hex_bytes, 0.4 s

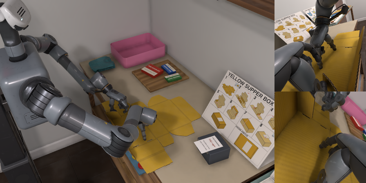R -40 1110 1103, 0 100 1, -22 -1 98, 72, tips 17 -14 121, 29 105 123, 6 44 75, -13 40 67. L -154 1049 1183, 14 93 -35, -91 26 32, 29, tips 17 -15 108, 27 -78 109, 6 -44 75, -13 -40 67. Base. Camera 1123, -4 61 79, 100 6 0

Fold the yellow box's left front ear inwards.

80080080080080080069B80680F8068008008008008008008008008006E591675385682C70CB30800800800800800800800800800800800800800800800
